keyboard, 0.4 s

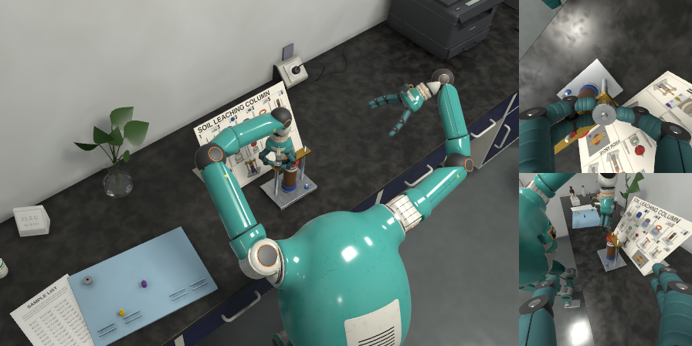R 458 1322 1393, -80 55 -25, -32 -4 95, 126, tips 0 -75 146, 12 74 147, -12 74 147. L 95 1466 1293, -1 100 1, -100 -1 9, 21, tips 0 20 129, 12 -19 130, -12 -18 131. Base. Camera 2467, 2 76 65, 100 -2 0

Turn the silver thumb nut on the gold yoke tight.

L> w1 e41 x18 thumb 0 -7 -3 index 0 6 -2 middle 0 6 -2
